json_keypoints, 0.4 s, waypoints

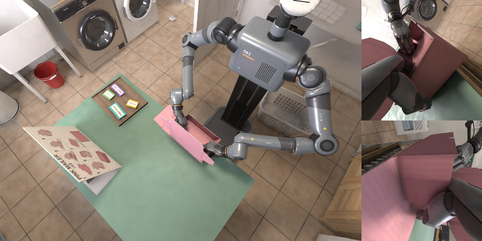R 503 -204 23, 72 -5 -69, 8 100 0, 0, tips 14 38 122, 24 51 125, 6 52 124, -13 53 120. L 511 33 39, 40 -11 -91, 11 99 -7, 37, tips 16 -20 123, 26 -74 125, 6 -73 125, -15 -73 121. Base. Camera 834 99 1124, -33 -26 -91, -61 79 -1
{"right": {"points": [416.0, -197.9, 105.2, 502.1, -214.2, 22.6, 503.6, -194.2, 22.6], "thumb": [13.9, 38.3, 122.2], "index": [23.8, 51.4, 125.0], "middle": [5.6, 52.4, 123.8], "ring": [-13.1, 52.6, 120.3]}, "left": {"points": [463.1, 46.7, 147.8, 514.2, 61.5, 36.6, 507.9, 4.9, 40.8], "thumb": [16.4, -20.1, 123.3], "index": [26.0, -74.2, 125.2], "middle": [5.6, -73.3, 124.6], "ring": [-14.9, -73.0, 121.0]}, "base": [0.0, 0.0, 0.000]}

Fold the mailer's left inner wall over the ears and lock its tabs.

{"right": {"points": [413.8, -199.6, 92.9, 500.6, -215.8, 11.0, 502.1, -195.9, 11.1], "thumb": [20.5, 65.6, 109.9], "index": [22.4, 33.6, 116.8], "middle": [5.6, 46.3, 120.6], "ring": [-13.1, 50.9, 119.9]}, "left": {"points": [459.9, 37.6, 136.2, 519.1, 60.6, 30.8, 514.5, 5.5, 30.7], "thumb": [16.5, -20.2, 123.3], "index": [26.1, -70.6, 124.3], "middle": [5.6, -73.6, 124.8], "ring": [-15.0, -73.2, 121.0]}, "base": [0.0, 0.0, 0.001]}
